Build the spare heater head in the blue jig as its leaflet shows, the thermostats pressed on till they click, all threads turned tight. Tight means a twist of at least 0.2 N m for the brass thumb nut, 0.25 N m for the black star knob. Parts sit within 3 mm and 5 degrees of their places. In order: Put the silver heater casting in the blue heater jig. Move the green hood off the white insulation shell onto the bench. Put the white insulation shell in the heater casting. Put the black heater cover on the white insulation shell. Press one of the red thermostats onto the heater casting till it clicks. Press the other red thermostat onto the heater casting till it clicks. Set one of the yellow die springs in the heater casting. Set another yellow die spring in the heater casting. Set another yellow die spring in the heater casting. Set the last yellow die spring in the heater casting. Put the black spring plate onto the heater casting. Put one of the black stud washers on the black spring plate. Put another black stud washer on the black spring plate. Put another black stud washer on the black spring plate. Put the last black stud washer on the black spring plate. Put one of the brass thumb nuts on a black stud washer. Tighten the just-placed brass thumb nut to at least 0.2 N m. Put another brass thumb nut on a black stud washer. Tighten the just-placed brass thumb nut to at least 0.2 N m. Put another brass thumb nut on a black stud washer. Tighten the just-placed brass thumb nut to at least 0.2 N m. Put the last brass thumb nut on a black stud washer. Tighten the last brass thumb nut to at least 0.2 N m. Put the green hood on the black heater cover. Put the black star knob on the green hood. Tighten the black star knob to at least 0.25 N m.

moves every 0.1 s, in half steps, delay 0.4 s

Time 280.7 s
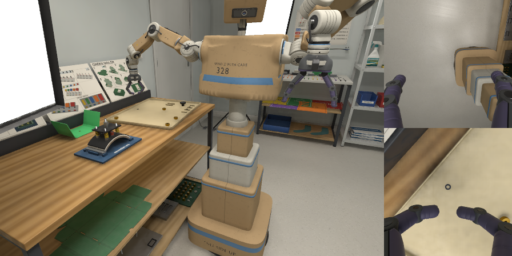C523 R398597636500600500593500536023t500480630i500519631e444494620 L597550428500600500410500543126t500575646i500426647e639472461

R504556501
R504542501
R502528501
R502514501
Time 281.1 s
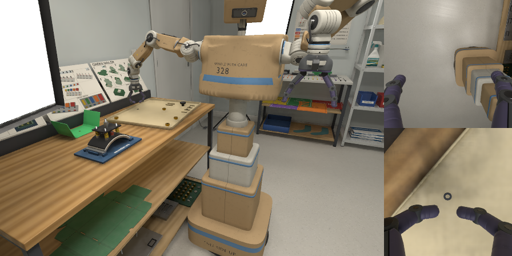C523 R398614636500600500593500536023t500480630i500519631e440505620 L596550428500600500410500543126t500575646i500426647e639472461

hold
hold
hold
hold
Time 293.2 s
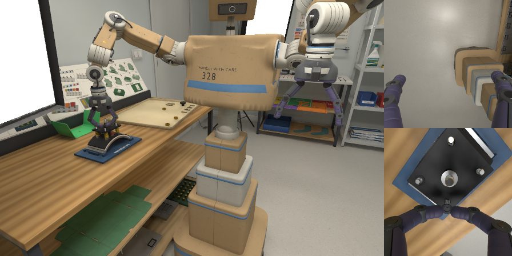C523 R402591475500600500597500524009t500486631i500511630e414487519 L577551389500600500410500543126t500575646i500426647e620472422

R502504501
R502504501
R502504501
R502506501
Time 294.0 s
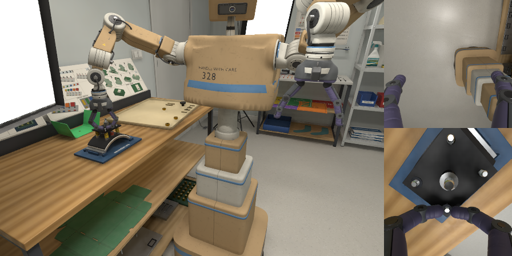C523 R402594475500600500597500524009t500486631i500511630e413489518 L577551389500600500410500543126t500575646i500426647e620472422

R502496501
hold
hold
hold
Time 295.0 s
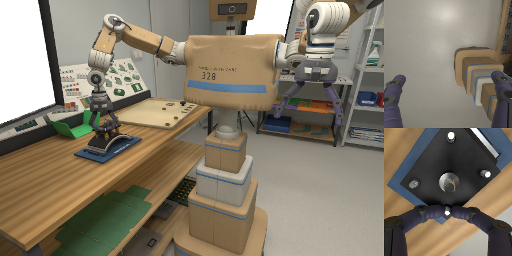C523 R402595475500600500597500524009t500486630i500511630e413489518 L577551389500600500410500543126t500575646i500426647e620472422

Rt500495500i500508500
hold
hold
hold
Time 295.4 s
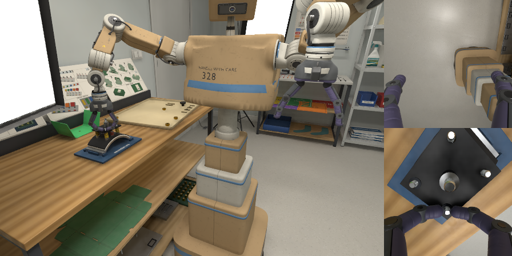C523 R402595475500600500597500524012t500484630i500513631e413489518 L577551388500600500410500543126t500575646i500426647e620472422

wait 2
R503488502
R503470502
R503444502
R502416501
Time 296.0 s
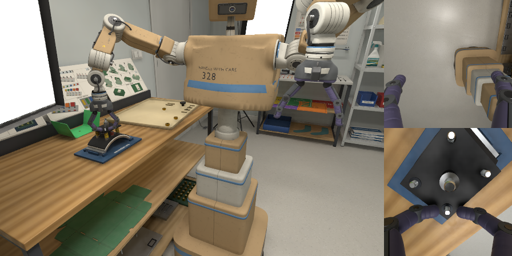C523 R402595475500600500597500524022t500480630i500519631e413489518 L577551389500600500410500543126t500575646i500426647e620472422

R508412506501488498500
R518428513501466498500e513468522
R527450518501446498500e508480523
R534468521501430498500e507482520
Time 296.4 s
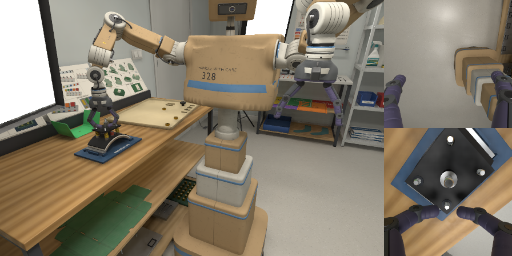C523 R402588475500600500597500524022t500480630i500519631e415483521 L577551389500600500410500543126t500575646i500426647e620472422

R539482524502422501500e509482514
R539492524502422501500
R539496524501422498500
R539496524501422498500
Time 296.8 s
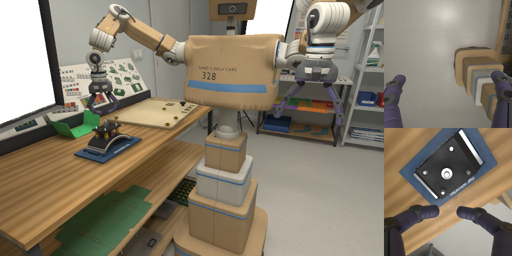C523 R406574477500600500587500550022t500480630i500519631e417478527 L577551389500600500410500543126t500575646i500426647e620472422

R538498526500422500500
R539498524500424500500
R532498521501436498500
R524496515501452498500
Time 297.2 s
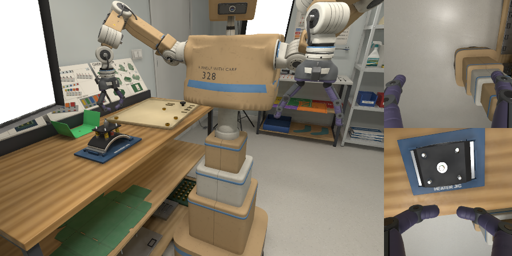C523 R415573483500600501540500592022t500480630i500519631e419474531 L577551389500600500410500543126t500575646i500426647e620471422

R516496509500472500500
R508498506500488500500
hold
hold
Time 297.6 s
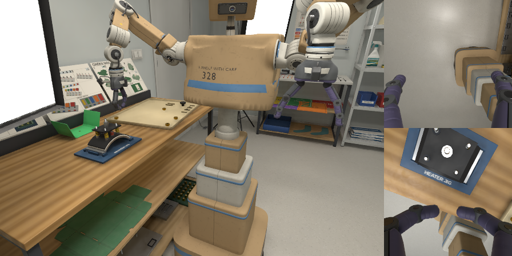C523 R421573487500600501495499600022t500480630i500519631e420472534 L577551389500600500410500543126t500575646i500426647e620471422

hold
B498500500
B494500500
B487500500
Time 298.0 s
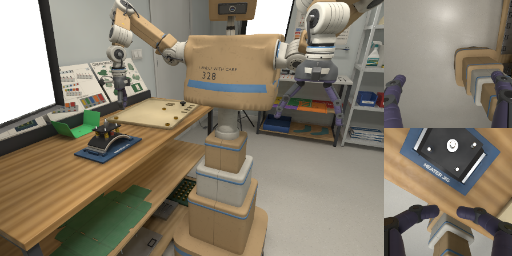C523 R422573487500600501489499599022t500480630i500519631e420472534 L577551389500600500410500543126t500575646i500426647e620471422

B479500500
B471500500
B464500500
B458500500
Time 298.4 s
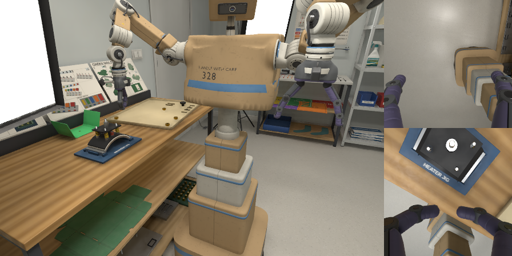C523 R422573488500600501490499599022t500480630i500519631e422472536 L577551390500600501410500543126t500575646i500426647e621471424

B452500500
B446500501
B441500501
B436500500
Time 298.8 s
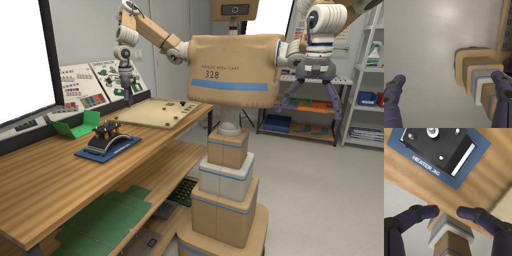C523 R429573502500600501490499599022t500480630i500519631e428472549 L584550404500600500410500543126t500575646i500426647e627471437

B431500500
B429500500
B427500500
B426500501
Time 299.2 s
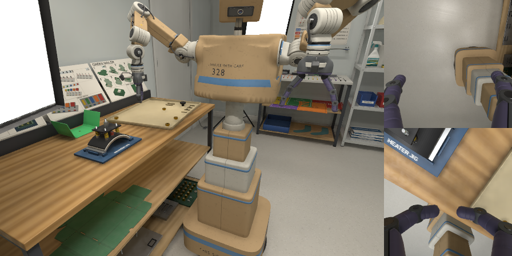C523 R438573520500600501489499599022t500480630i500519631e438472571 L593551422500600500410500543126t500575646i500426647e638471459

B425500501
B425501500
B423501500
B427500500
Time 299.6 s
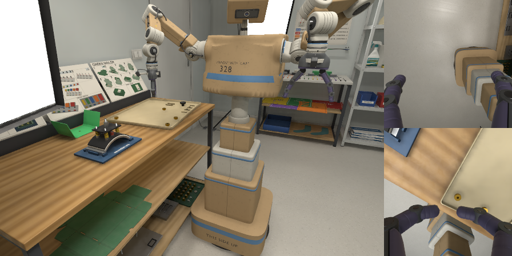C523 R452573551500600501489499599022t500480630i500519631e451472597 L607551452500600500410500543126t500575646i500426647e650471486

B427500501
B431500501
B434500500
B438500500
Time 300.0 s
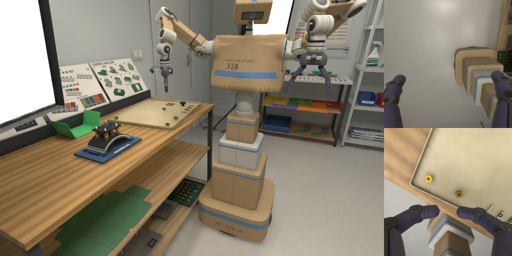C523 R464573575500600501489499599022t500480630i500519631e464472625 L619551477500600500410500543126t500575646i500426647e664471514

B444500500
B449500500
B455500500
B461500500
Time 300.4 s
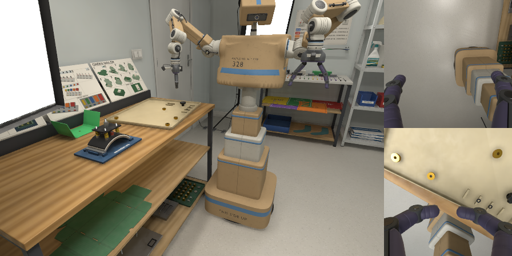C523 R477573601500600501489499599022t500480630i500519631e476472650 L632550503500600500410500543126t500575646i500426647e676471539

B468500500
B476500500
B483500501
B490500501
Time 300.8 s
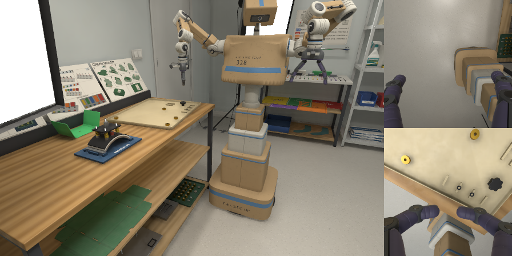C523 R485573619500600501489499599022t500480630i500519631e484472667 L640551521500600500409500543126t500575646i500426647e684472556

hold
hold
hold
R500514503500512500500
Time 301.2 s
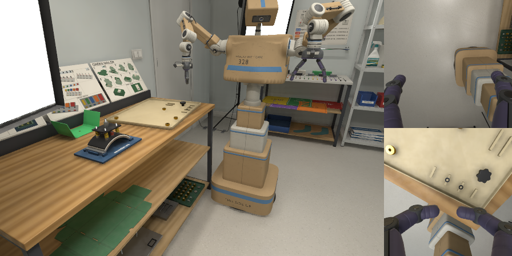C523 R489573627500600501489499599022t500480630i500519631e488472674 L645551530500600500409500542126t500575646i500426647e687472563

R500530503500528500500
R502548501500540500500
R501556498499548502500
R498562499499552502500
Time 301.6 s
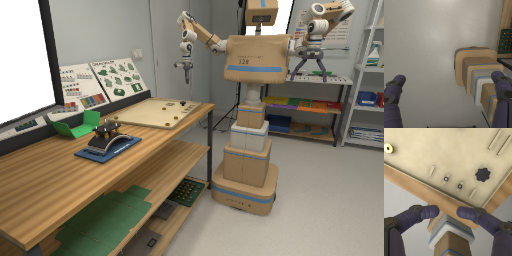C523 R489574628500600501492499600022t500480630i500519631e487473674 L645551530500600500409500542126t500575646i500426647e688471564

R498562499499552502500
R500562500497550500500
R500562500497552500500
R500564500499552502500
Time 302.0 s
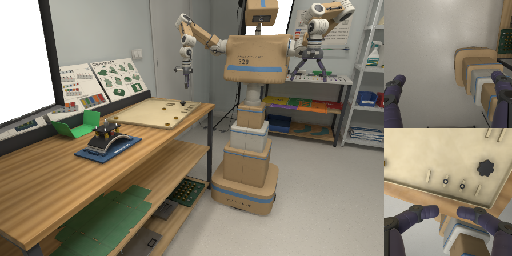C523 R489586627500600501524499597022t500480630i500519631e483479668 L645551530500600500409500542126t500575646i500426647e688471564

R500564500500550500500
R501566498498546499500t500499500
R500566500497542500500
R500558500499530502500
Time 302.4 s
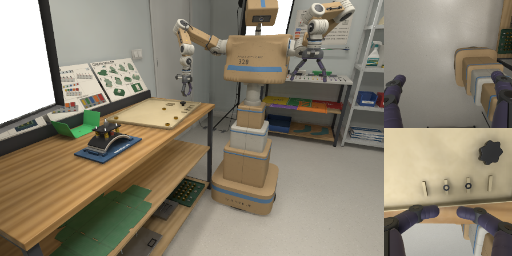C523 R489598627500600501554499584022t500480630i500519631e480488662 L645551530500600500409500542126t500575646i500426647e688471564

R502548501499516502500
R502536501
R502526501
R502512501
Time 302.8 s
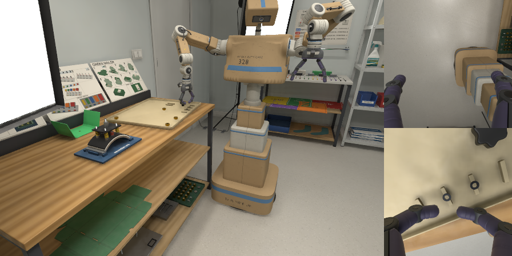C523 R488612626500600501578499563023t500479630i500519631e478499656 L645551530500600500409500542126t500575646i500426647e688471564

hold
R502496501500502500500
R502496501
hold
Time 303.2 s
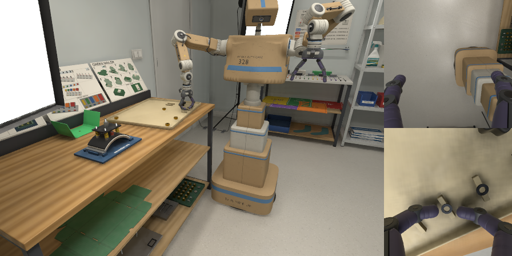C523 R488620626500600500580500560023t500479630i500519631e477503654 L645551530500600500409500542126t500575646i500426647e688471564

hold
R500498500
Rt500506500i500495500
R500496500
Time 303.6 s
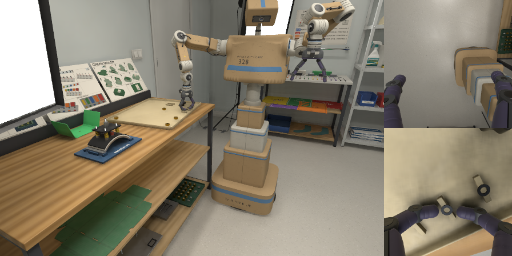C523 R488620626500600501581500559023t500479630i500519631e477503654 L645551530500600500409500542126t500575646i500426647e688471564

Ri500495500
Rt500503500i500495500
Rt500503500
Rt500499499i500498499
Rt500501497i500495496
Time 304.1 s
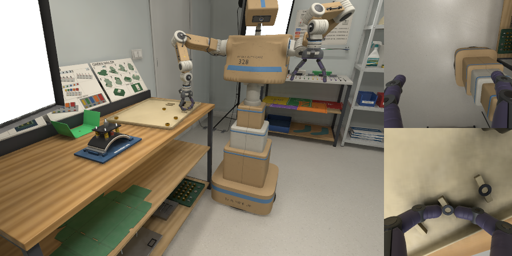C523 R488620626500600500581500559013t500485630i500515631e477503654 L645551530500600500409500542126t500575646i500426647e688471564

Rt500503496i500491494
R502496501t500503498i500493496
R502480501i500494497
R502460501i500494497
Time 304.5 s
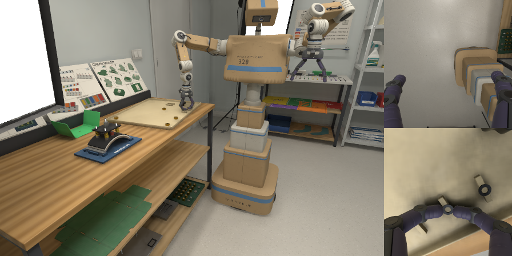C523 R488620626500600501581500559012t500485630i500514631e477503654 L645551530500600500409500542126t500575646i500426647e688471564

R502432501i500493496
R503414502t500503498i500495498
R503398502t500505498i500494498
R500394503t500504499
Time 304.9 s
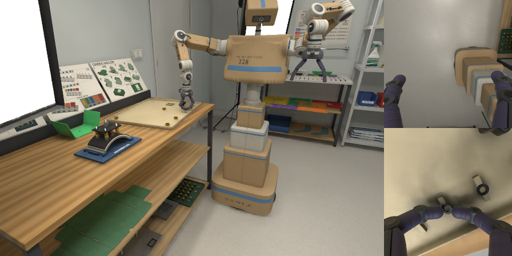C523 R488616626500600500581500559008t500486629i500511629e477500656 L645551530500600500409500542126t500575646i500426647e688471564

R493396502500502500500t500499503i500506504
R490414500
R494454501503502500500
R499484502503502500500
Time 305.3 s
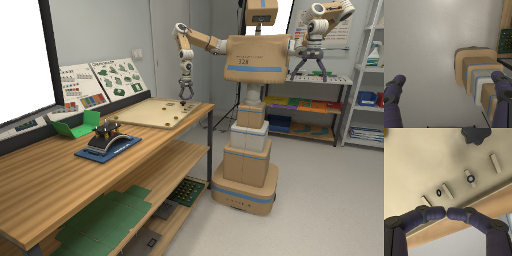C523 R488597626500600500581500559000t500490627i500505626e479488664 L645551530500600500409500542126t500575646i500426647e688471564

hold
hold
R498498499500512500500t500498500i500502500
R498496493500526500500t500492500i500508500
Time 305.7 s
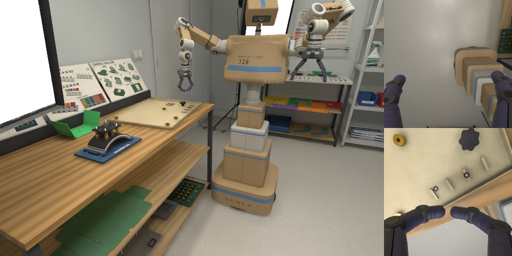C523 R487587626500600500582500558007t500488630i500511630e482482669 L645551530500600500409500542126t500575646i500426647e688471564

R492496487500542500500t500492500i500508500
R490498483500556500500
R488504479500566500500
R488514476500570500500
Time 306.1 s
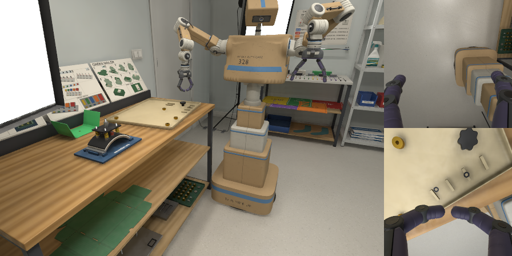C523 R486586625500600500588500547015t500483630i500515630e482482669 L645551530500600500409500542126t500575646i500426647e688471564

R488532479499566502500
R490550483499560502500
R494566488499544502500
R496574492498528499500
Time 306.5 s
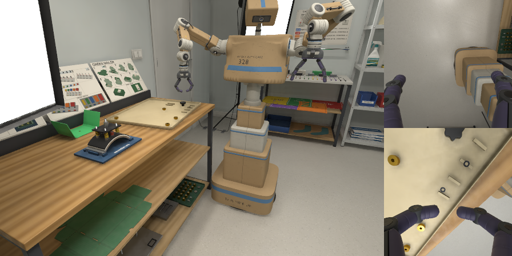C523 R484588621500600500600500509023t500480630i500520631e481484665 L645551530500600500409500542126t500575646i500426647e688471564

R500564497498514499500
R500544500
R502520501
R503504502499500502500
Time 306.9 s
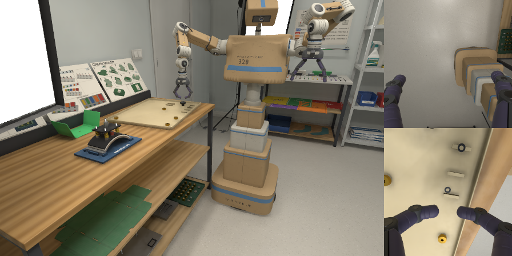C523 R482603617501600501597500474023t500479630i500520631e479492657 L645551530500600500409500542126t500575646i500426647e688471564

hold
hold
R499516502
R499534502
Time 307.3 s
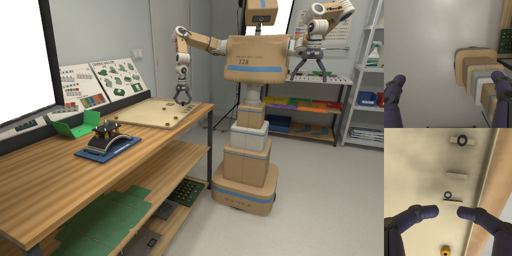C523 R482608617500600500596500473023t500479630i500520631e479496655 L645551530500600500409500542126t500575646i500426647e688471564

R502544501
R502544501
R502538501e507522470
R500526503e513502470
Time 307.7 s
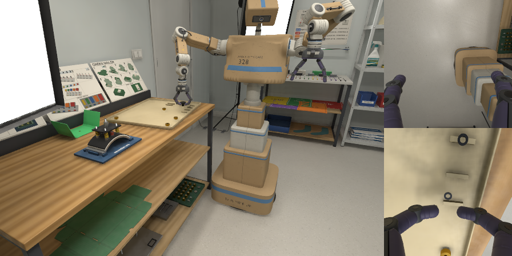C523 R482611617500600500596500473023t500479630i500520631e478499653 L645551530500600500409500542126t500575646i500426647e688471564

R502512501e512498474
Re504498491
hold
hold
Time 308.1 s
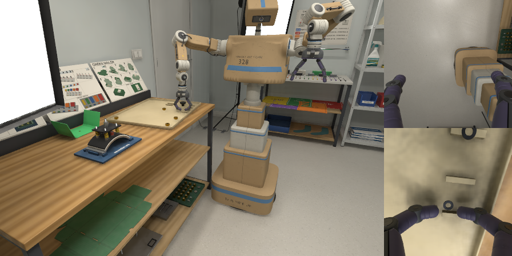C523 R482620617500600500596500473023t500479630i500520631e480503648 L645551530500600500409500542126t500575646i500426647e688472564

hold
R503498502e504498491
R502502504e507496488
Re507498488
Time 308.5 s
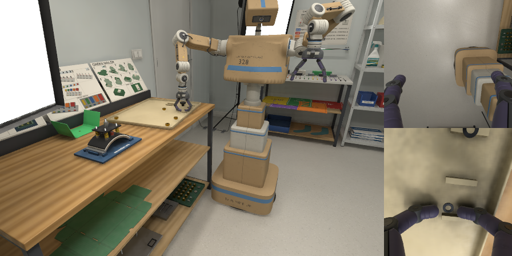C523 R482620617500600500596500473023t500479630i500520631e480502647 L645551530500600500409500542126t500575646i500426647e688471564

R500502503
R502500501e506500489
R502498501e502504494
hold
hold
